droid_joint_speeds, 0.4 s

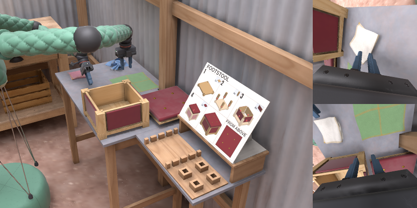R joints 106 46 -117 101 97 -73 -38, 798 -263 211, 0 0 -100, 100 -1 0, 37. L joints 58 38 -82 113 -101 46 68, 634 -75 59, -1 -71 -71, -1 71 -71, 18. Torso joints 725. Base. Camera 44 -1941 1103, 42 74 -53, 87 -49 1

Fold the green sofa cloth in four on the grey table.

[-0.01, -0.01, 0.00, -0.02, 0.00, 0.00, 0.00, 0.67, 0.04, 0.00, 0.00, 0.00, -0.01, 0.07, 0.09, 0.79, 0.000, 0.000, 0.000, 0.000]
